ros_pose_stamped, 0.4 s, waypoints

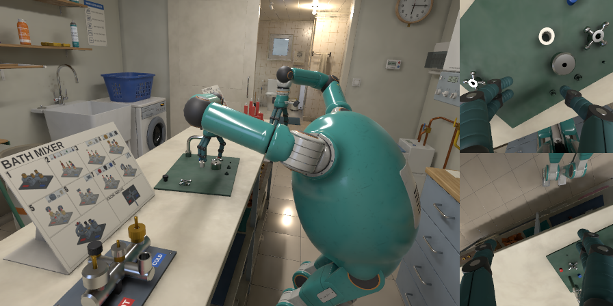R 345 -239 201, 0 -1 -100, 4 100 -1, 126, tips 0 -75 146, 12 74 147, -12 74 147. L 524 44 90, 0 2 -100, -24 -97 -2, 75, tips 0 47 146, 12 -45 147, -12 -45 147. Base. Camera -151 974 501, 50 -80 -33, -84 -54 5
right_pose: {position: {x: 0.3448, y: -0.2385, z: 0.2013}, orientation: {x: 0.018, y: 1.000, z: -0.007, w: 0.001}}
right_gripper: {position: 0.1261}
right_thumb: {thumb_x: 0.0000, thumb_y: -0.0749, thumb_z: 0.1456}
right_index: {index_x: 0.0115, index_y: 0.0736, index_z: 0.1467}
right_middle: {middle_x: -0.0115, middle_y: 0.0736, middle_z: 0.1467}
left_pose: {position: {x: 0.5239, y: 0.0438, z: 0.0904}, orientation: {x: -0.993, y: 0.121, z: 0.000, w: 0.011}}
left_gripper: {position: 0.0750}
left_thumb: {thumb_x: 0.0000, thumb_y: 0.0468, thumb_z: 0.1455}
left_index: {index_x: 0.0115, index_y: -0.0452, index_z: 0.1470}
left_middle: {middle_x: -0.0115, middle_y: -0.0454, middle_z: 0.1465}
base: {forward: 0.0000, left: 0.0000, turn_left: 0.000}

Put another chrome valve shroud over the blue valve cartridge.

right_pose: {position: {x: 0.3448, y: -0.2386, z: 0.2012}, orientation: {x: 0.018, y: 1.000, z: -0.006, w: 0.001}}
left_pose: {position: {x: 0.5427, y: -0.0167, z: 0.0692}, orientation: {x: -0.987, y: 0.161, z: -0.005, w: 0.010}}
left_gripper: {position: 0.0757}
left_thumb: {thumb_x: 0.0000, thumb_y: 0.0471, thumb_z: 0.1455}
left_index: {index_x: 0.0115, index_y: -0.0463, index_z: 0.1468}
left_middle: {middle_x: -0.0115, middle_y: -0.0457, middle_z: 0.1465}
base: {forward: 0.0000, left: -0.0001, turn_left: 0.000}
